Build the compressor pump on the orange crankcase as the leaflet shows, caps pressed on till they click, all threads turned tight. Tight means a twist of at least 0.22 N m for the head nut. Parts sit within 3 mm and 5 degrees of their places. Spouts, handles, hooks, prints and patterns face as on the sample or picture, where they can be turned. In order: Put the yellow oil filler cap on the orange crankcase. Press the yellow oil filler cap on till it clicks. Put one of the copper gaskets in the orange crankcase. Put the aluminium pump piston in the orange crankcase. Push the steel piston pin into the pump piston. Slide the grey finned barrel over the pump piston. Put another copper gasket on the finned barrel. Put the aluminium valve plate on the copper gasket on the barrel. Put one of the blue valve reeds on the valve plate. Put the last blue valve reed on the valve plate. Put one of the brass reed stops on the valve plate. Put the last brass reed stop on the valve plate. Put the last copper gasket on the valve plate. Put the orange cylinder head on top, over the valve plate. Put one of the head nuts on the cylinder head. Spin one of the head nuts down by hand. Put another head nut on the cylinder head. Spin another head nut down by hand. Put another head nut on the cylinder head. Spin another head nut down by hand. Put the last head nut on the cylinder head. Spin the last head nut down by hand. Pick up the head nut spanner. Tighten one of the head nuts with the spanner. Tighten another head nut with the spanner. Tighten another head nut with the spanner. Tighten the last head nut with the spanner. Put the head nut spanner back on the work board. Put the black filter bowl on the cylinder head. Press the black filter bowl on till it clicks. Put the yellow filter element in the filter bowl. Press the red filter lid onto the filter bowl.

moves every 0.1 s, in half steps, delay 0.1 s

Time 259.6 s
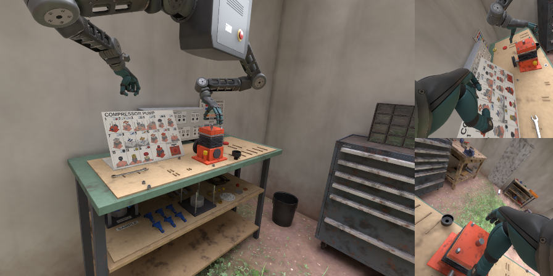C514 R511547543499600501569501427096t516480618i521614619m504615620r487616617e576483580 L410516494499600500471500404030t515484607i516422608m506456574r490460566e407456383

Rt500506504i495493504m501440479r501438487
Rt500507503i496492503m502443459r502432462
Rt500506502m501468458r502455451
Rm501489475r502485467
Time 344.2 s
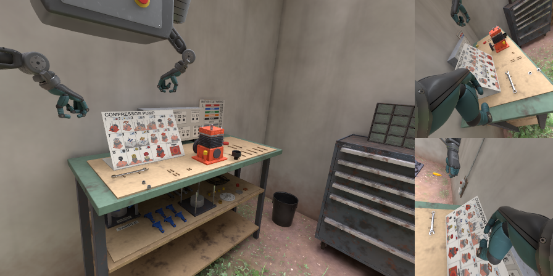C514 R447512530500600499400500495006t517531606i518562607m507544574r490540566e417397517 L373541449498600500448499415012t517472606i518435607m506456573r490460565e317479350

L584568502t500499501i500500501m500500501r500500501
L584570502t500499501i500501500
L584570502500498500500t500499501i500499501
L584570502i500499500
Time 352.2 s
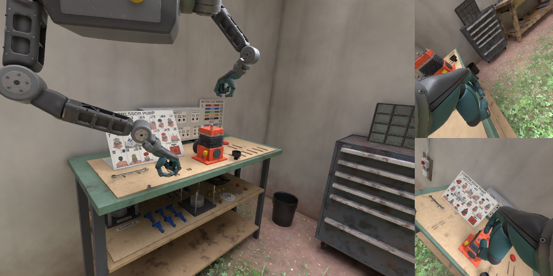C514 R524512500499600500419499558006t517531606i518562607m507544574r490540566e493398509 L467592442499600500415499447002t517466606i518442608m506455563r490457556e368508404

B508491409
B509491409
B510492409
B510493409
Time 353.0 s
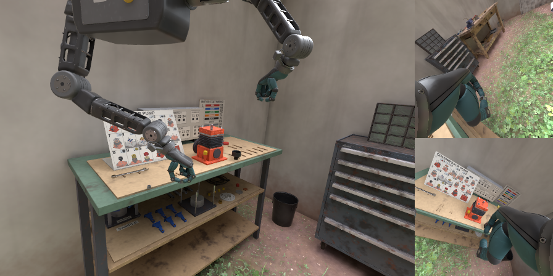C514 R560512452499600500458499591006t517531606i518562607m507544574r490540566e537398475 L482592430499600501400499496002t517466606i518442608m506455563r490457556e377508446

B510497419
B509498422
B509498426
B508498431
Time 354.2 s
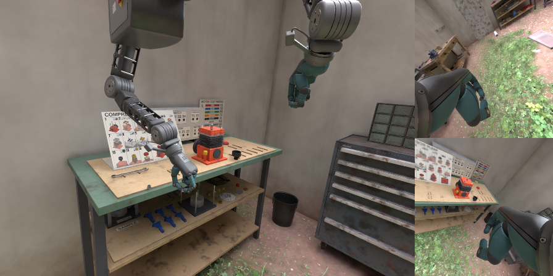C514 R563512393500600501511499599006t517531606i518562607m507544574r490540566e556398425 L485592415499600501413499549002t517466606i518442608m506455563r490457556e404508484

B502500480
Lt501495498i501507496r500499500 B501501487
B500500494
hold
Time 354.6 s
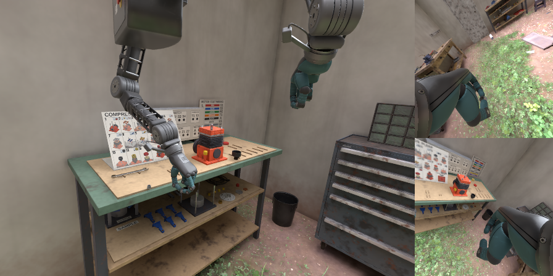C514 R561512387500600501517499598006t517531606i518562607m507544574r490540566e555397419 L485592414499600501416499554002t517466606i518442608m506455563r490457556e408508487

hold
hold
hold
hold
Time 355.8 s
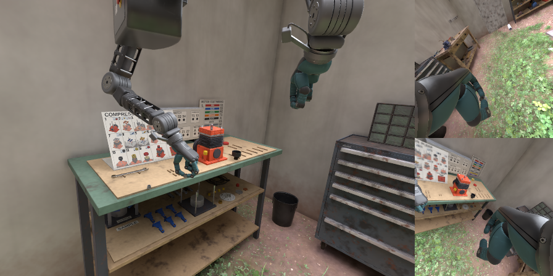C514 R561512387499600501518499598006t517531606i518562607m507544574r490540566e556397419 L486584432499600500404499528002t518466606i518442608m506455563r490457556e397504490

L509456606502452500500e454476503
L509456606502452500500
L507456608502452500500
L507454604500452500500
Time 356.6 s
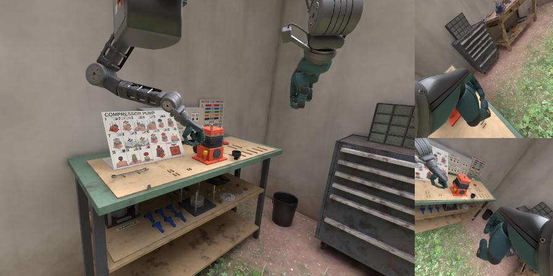C514 R561512387500600501518499598006t517531606i518562607m507544574r490540566e556397419 L489566476499600500408499462002t518466606i518442608m506455563r490457556e381496489

L511462606502452500500
L511462608502450500500
L509462606500450500500
L509462608500450500500e532520501
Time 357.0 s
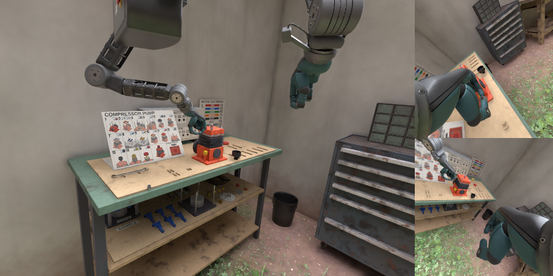C514 R561512386500600501518499598006t517531606i518562607m507544574r490540566e555398419 L491557500499600500430499429002t518466606i518442608m506455563r490457556e384497484

L509462608500450502500e539524523
L511462608502452502500e545528537
L509466606502452500500e549528537
L509478608502450500500e555528529
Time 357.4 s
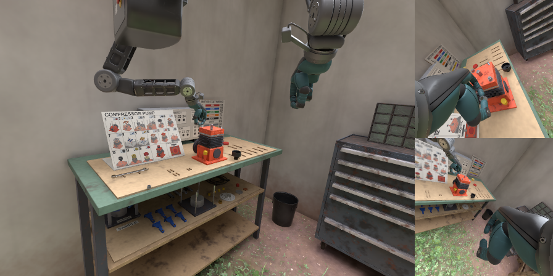C514 R561512386500600501518499598006t517531606i518562607m507544574r490540566e556397419 L493550519499600500454499411002t518466606i518442608m506455563r490457556e390500488

L509494604500452500500e557524542
L510518586500460500500e549518537
L504532566502470502500
L501526532500484502500
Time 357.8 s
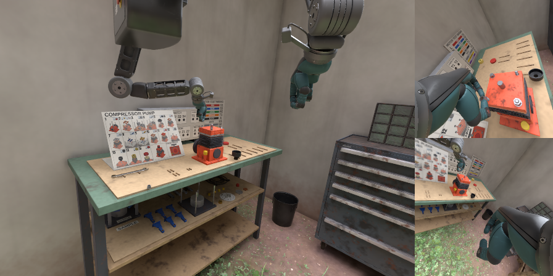C514 R561512387500600501518499598006t517531606i518562607m507544574r490540566e555398419 L495550539499600500484500401002t518466606i518442608m506455563r490457556e400505495

L502510512500494500500
hold
Lt499495499
L500500498
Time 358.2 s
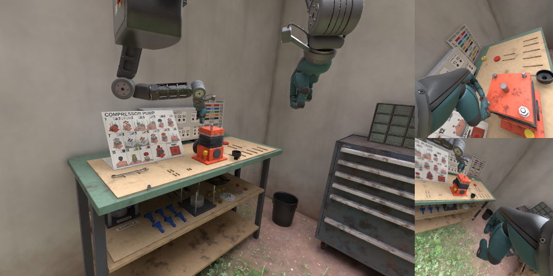C514 R561512386500600501518499598006t517531606i518562607m507544574r490540566e555397419 L495553542499600500489500401002t518466606i518442608m506455563r490457556e403506496

hold
L500502500
L500506500502502500500
L500508500
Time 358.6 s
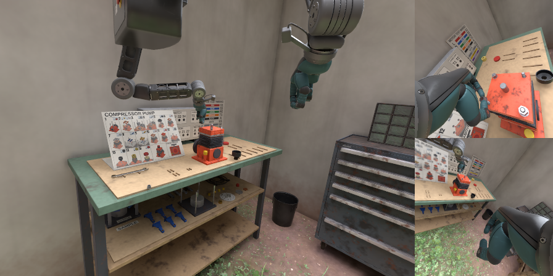C514 R561512387500600501518499598006t517531606i518562607m507544574r490540566e555398419 L495553542499600500489500401002t517466607i518442608m506455563r490457556e403506496

L498510500500500500500
L500508500
L500508500
L500510500
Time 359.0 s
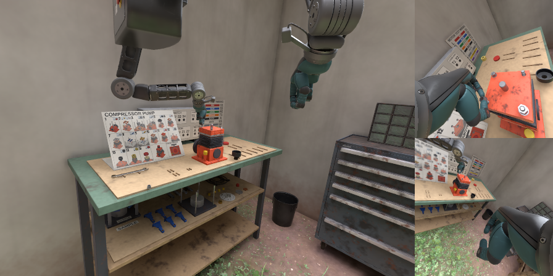C514 R561512387500600501518499598006t517531606i518562607m507544574r490540566e555398419 L495555542499600500488500401002t517466607i518443608m506455563r490457556e403506496

L500514500
L500518498
hold
L500504498
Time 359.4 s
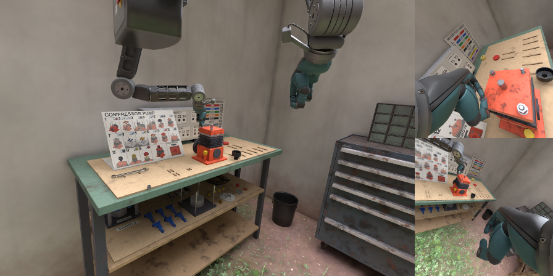C514 R561512387500600501518499598006t517531606i518562607m507544574r490540566e555398419 L495557542499600501488500401002t517466607i518442608m506455563r490457556e403506495

Lt501495497
hold
L500502498500508500500
L500502498500546500500
L502500500500588500500e421452598
L500500500500614500500
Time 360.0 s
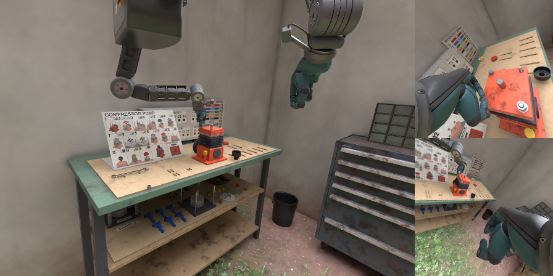C514 R561512386500600501518499598006t517531606i518562607m507544574r490540566e555398419 L495557542499600501477500403002t517466606i518442607m506455563r490457556e400505498

L500500500500618500500
L502500498498618500500e461392673
L502500496498614500500
L500500498498600500500
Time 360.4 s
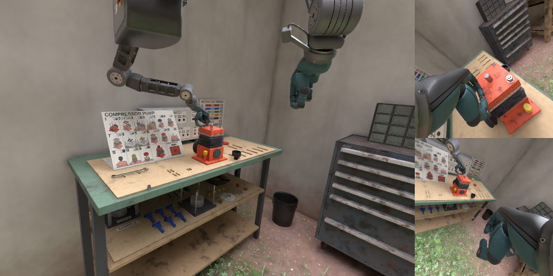C514 R561512387499600501518499598006t517531606i518562607m507544574r490540566e556397419 L496557543499600501414500449002t517466606i518442607m506455563r490457556e386488528

L500500498498582498500
L500500500498572500500
L500500500500568500500
L500500502500564500500
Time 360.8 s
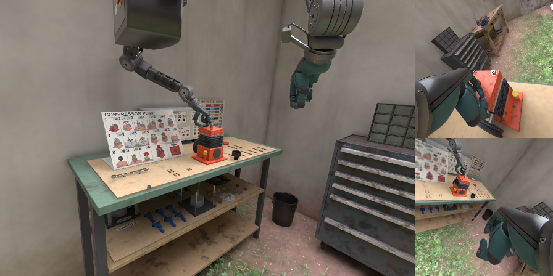C514 R561512387499600501518499598006t517531606i518562607m507544574r490540566e556397419 L497557542499600501401499510002t517466606i518442608m506455563r490457556e393468554

L500500502500562500500
L500500502500564500500
L500500500500576500500
L502500498498590500500
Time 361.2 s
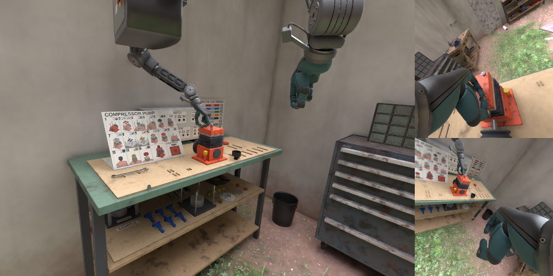C514 R561512386500600501518500598006t517531606i518562607m507544574r490540566e555397419 L497557542500600502418499557002t518466606i518442608m506455563r490457556e402464560

L502500496498602502500
L502498496498610502500e578540498
L500498496500616500500
L500500496500620500500
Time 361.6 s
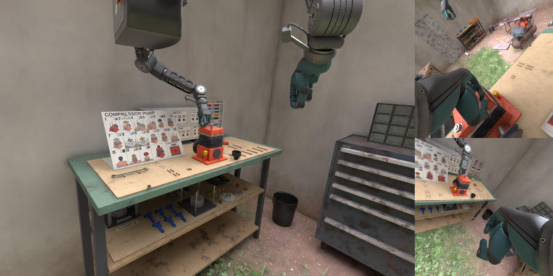C514 R561512387500600501518500598006t517531606i518562607m507544574r490540566e555397419 L497557542500600501466499594002t518466606i518442607m506455563r490457556e412470560

L500500496500620502500
L500500496500620504500e594512494
L500500498500620502500
L498500498500620502500
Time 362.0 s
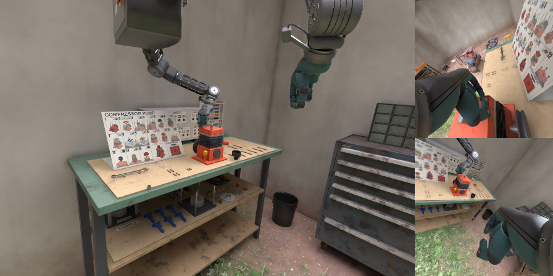C514 R561512387500600501518500598006t517531606i518562607m507544574r490540566e555398419 L496557541501600501546499589002t518466606i518442607m506455563r490457556e430475559

L498500498502620502500
L498500498502620502500e554486499
L498500498502598502500e544474507
L500500498500554502500
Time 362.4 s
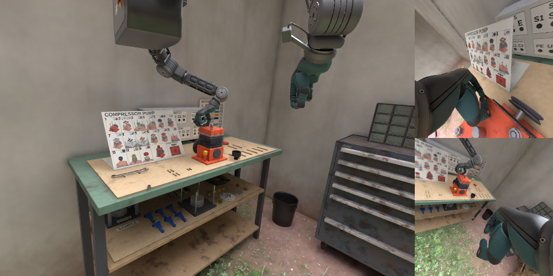C514 R561512387500600501518499598006t517531606i518562607m507544574r490540566e555397419 L496557541500600501599499516003t518467606i518443607m506455563r490457556e444472559

L500500498
L500500498500502500500
hold
hold
Lt500497499i501504499
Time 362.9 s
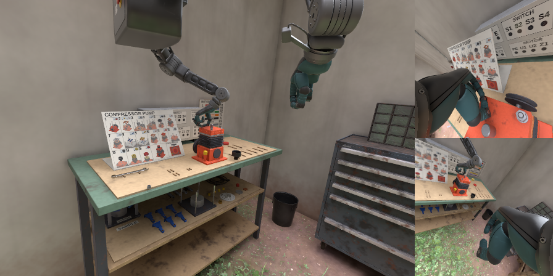C514 R561512387500600501518499598006t517531606i518562607m507544574r490540566e555397419 L496557541500600501600500502003t518467607i518442608m506455563r490457556e445471559

Lt500499500i500501500
Lt500502500i500498500
Lt500503500i500497499
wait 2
L500500500500480500500t500499500i500498501m500501504r500502504
L500500500500438500500i499498501m500501506r500503506
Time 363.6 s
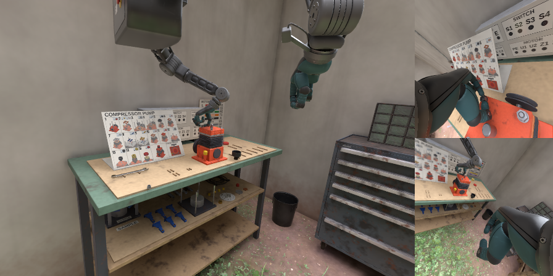C514 R561512387500600501518499598006t517531606i518562607m507544574r490540566e555397419 L496557541500600501600500502007t518470607i519440607m506455563r490457556e445471559

L500500500500404500500m500500506r500503507
L502498502500390500500m500500506r500501505
L502500502500388500500m500500505r500500503
L500500502500386500500e436492512
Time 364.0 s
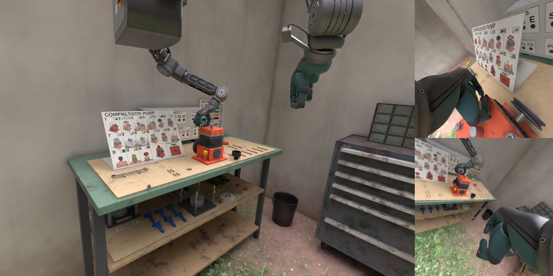C514 R561512386500600501518499598006t517531606i518562607m507544574r490540566e555397419 L497557541500600501584500555007t518469607i518438608m506456570r490460563e440473559

L500500500500386500500
L502498502500386498500t499499500
L502500500498386498500
L500500502498386498500
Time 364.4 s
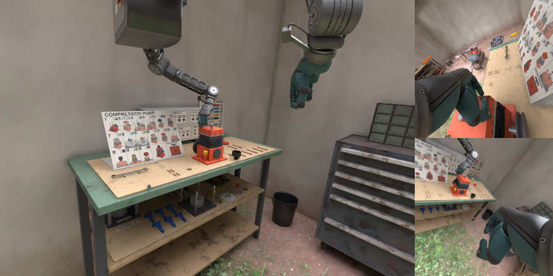C514 R561512387500600501518499598006t517531606i518562607m507544574r490540566e555397419 L497557541499600501519499598007t518469607i518437608m506456573r490460565e426471561

L500500502500388500500e416458508
L498500502500388500500t501499499
L500500500500398498500t501500499
L498500500500418498500
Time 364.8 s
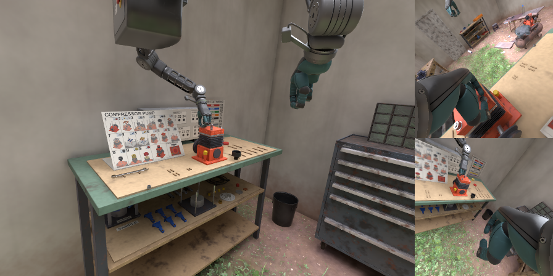C514 R561512387500600501518499598006t517531606i518562607m507544574r490540566e556397419 L497557542499600501443499582006t517468607i518437608m506456573r490460565e409464562

L500500500500438498500m500500501r500500501
L500500500500446498500
L498500498500448500500
L500500498500448500500
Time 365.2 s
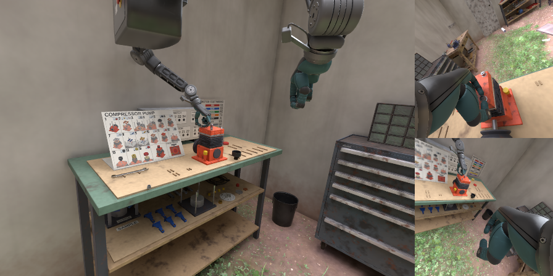C514 R561512387500600501518499598006t517531606i518562607m507544574r490540566e556397419 L497557542500600501411499545006t518469606i518437608m506457573r490460565e403459563

L500500500500450500500
L500500498500450500500
L500500500500450500500
L502500500500436500500e463556451
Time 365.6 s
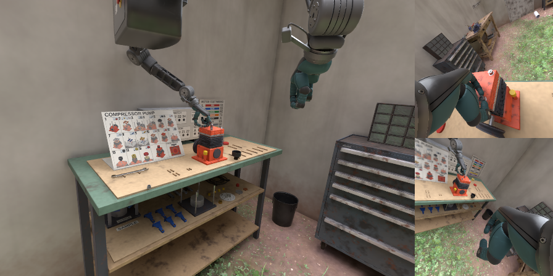C514 R561512387500600501518499598006t517531606i518562607m507544574r490540566e556397419 L497557542500600501401499512006t518469606i518437608m506457574r490460566e398461560

L502500500500416500500m500500501
L500500502500400500500
L500498504502390500500
L500498502502386500500
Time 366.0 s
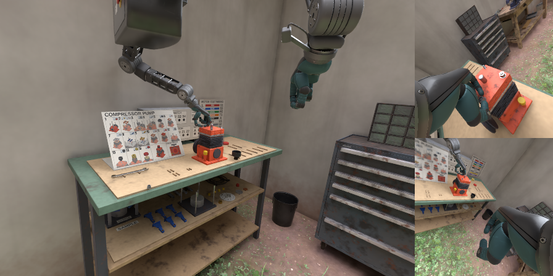C514 R561512386500600501518499598006t517531606i518562607m507544574r490540566e556397419 L496557542500600500409500458006t518469606i518437608m507457574r490460566e391475547

L500500498502386500500e535612377
L500500498502386500500
L502500500500386502500
L502500496500386502500e599570397
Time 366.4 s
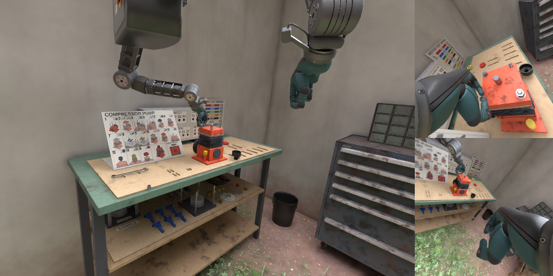C514 R561512387500600501518500598006t517531606i518562607m507544574r490540566e555398419 L495557543501600500467501406007t518469606i518437608m507457574r490460566e396497523

L504498496500386502500
L504498496500408502500
L504500496500450502500t500499500
hold
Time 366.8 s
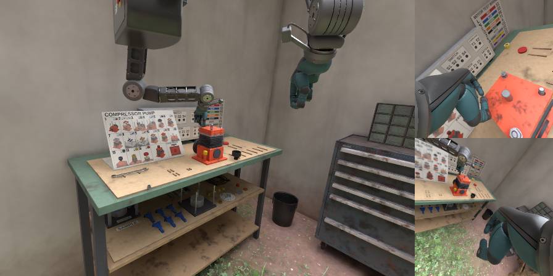C514 R561512386500600500518500598006t517531606i518562607m507544574r490540566e555397419 L495557542501600500541500409007t518469606i518437608m507457574r490460566e415508504

L502500498500498502500
hold
hold
hold
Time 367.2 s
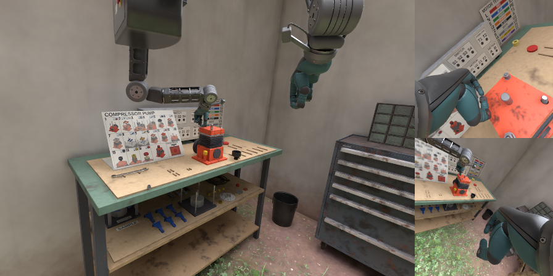C514 R561512386500600501518499598006t517531606i518562607m507544574r490540566e556397419 L495557542499600501548501412006t518468606i518437608m507457574r490460566e418509502

Lt500496500i501505500
hold
Lt500496500
L500500500t500501500i500501499
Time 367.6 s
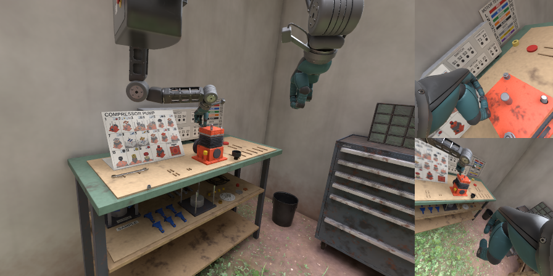C514 R561512387500600501518499598006t517531606i518562607m507544574r490540566e556397419 L495557542499600501547501412002t518466607i518440609m507457574r490460566e418509502

Lt500499498i500503497m500500498r500500499
Lt501496497i501506497m500500497r500500497
Li501506497m500500497
Lt500495498i501506498m500500497r500500497
L500500500500522500500m500500497r500500497
L500502502500568500500t500494498m500500497e433478554
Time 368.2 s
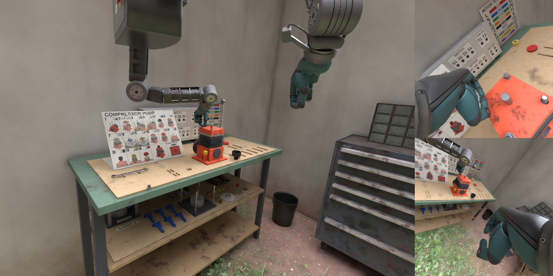C514 R561512387500600501518499598006t517531606i518562607m507544574r490540566e556397419 L495557542499600500547501412002t518466606i518441608m507456570r490460562e418509502

L498502504500606500500i501506497m500500497r500500497
L498502504500620500500m500500497e393438605
L500502502500620500500m500500497r500499497
L500502502500620500500e425404622
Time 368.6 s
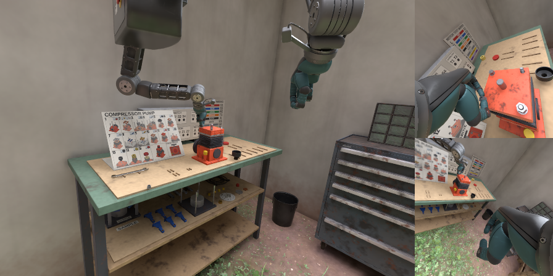C514 R561512386499600501518499598006t517531606i518562607m507544574r490540566e556398419 L495557542499600501477501403002t518466606i518442608m507456566r490459559e401501517

L500502500498618500500m500500497r500499498
L500502500498618500500
L502502500498612500500
L500500500498598498500m500499499r500498499
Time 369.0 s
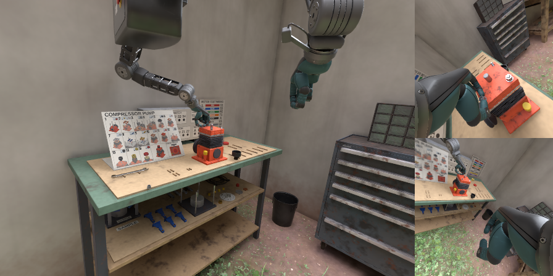C514 R561512387499600501518499598006t517531606i518562607m507544574r490540566e556398419 L496557542499600501408499460002t517466606i518442608m507456563r490458556e391476547

L500502500498586498500
L502502500498576500500
L502500500500566500500
L500500500500556500500
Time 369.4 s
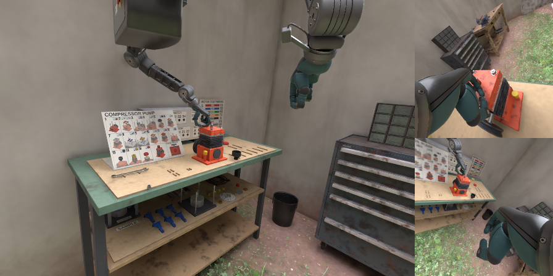C514 R561512387500600501518499598006t517531606i518562607m507544574r490540566e555398419 L497557542499600501401499514002t517466606i518442608m507455563r490456555e398461560

L500500502500552500500e539468529
L502500502500552500500
L502500502500556500500
L502500498498562500500
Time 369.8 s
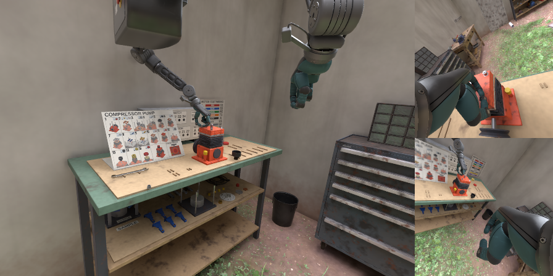C514 R561512386500600501518499598006t517531606i518562607m507544574r490540566e555397419 L497557542499600502413499549002t518466606i518442608m507455563r490456555e404457564

L502500498498564500500
L502500496498570500500
L502500496500590500500
L502500496500608500500
